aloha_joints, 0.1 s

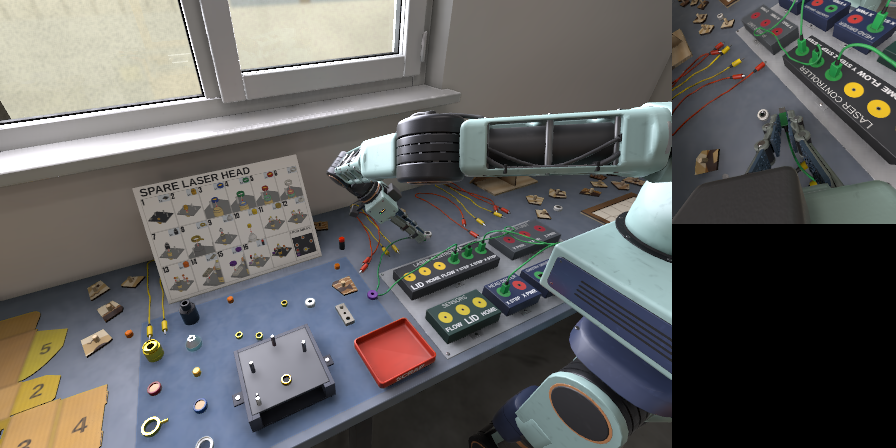R joints -61 91 -60 71 38 79 122, 468 108 40, -27 -64 -72, -91 41 -2, 13. Torso joints 454. Base. Camera -118 592 587, 76 -32 -57, -41 -91 -4
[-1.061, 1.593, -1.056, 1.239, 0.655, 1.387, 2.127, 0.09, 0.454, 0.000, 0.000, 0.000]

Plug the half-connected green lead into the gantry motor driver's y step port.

[-1.130, 1.509, -1.079, 1.352, 0.620, 1.396, 2.099, 0.00, 0.454, 0.000, 0.000, 0.000]
